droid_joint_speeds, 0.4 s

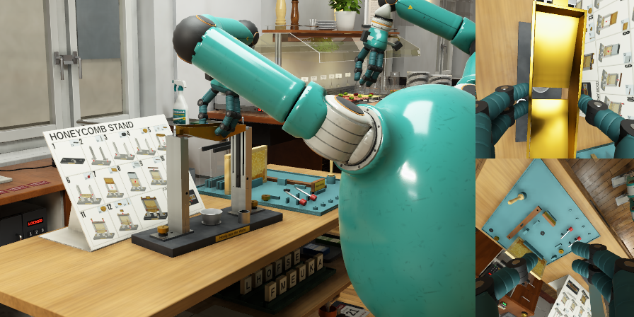R joints 129 94 -80 100 -63 97 62, 428 -320 366, 26 15 -95, -90 40 -18, 38, tips 0 -28 145, 12 27 147, -12 27 147. L joints 128 62 -90 101 -75 102 70, 461 205 268, 14 31 -94, 98 11 18, 52, tips 0 34 145, 12 -34 147, -12 -36 147. Torso joints 469. Base. Camera -729 1108 480, 76 -63 -19, -64 -77 0

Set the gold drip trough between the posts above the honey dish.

[0.00, 0.00, 0.00, 0.00, 0.00, 0.00, 0.00, 0.70, 0.000, 0.000, 0.000, 0.000, 0.000, 0.000, 0.000, 0.000, 0.000, -0.06, 0.09, 0.03, 0.07, 0.00, -0.12, 0.02, 0.71, 0.000, 0.000, 0.000, 0.000, 0.000, 0.000, 0.000, 0.000, 0.000, 0.000, 0.000, 0.000, 0.000]
